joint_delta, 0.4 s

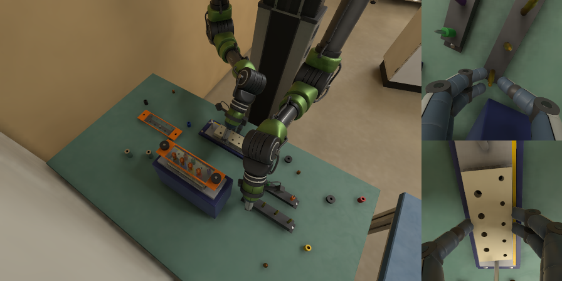R joints -50 -3 104 -35 -73 -128, 399 48 43, 7 -2 -100, -100 1 -7, 46, tips 0 -32 145, 12 32 147, -12 32 147. L joints -3 11 92 -16 -71 -157, 575 226 59, -10 2 -99, 94 34 -8, 14, tips 0 16 146, 12 -15 147, -12 -15 147. Torso joints 731. Base. Camera 825 255 763, -43 -31 -85, -56 83 -2

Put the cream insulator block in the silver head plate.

R528510492554496472485t500516496i500486497m500486497 L500499498500503501500t500500500i500500500m500500500 B500500500
